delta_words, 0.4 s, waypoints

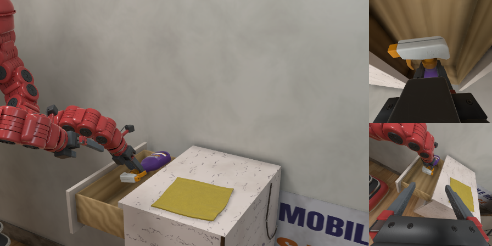R -279 554 1187, 34 57 74, 93 -30 -20, 80. L -158 768 1469, 44 83 34, -81 19 56, 28. Camera 1590, 0 36 93, 100 -1 0

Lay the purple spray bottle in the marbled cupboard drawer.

R right 0 tipaway 0 L left 8 down 64 away 5 tipaway 10 cw 6 tipleft 7 close 18
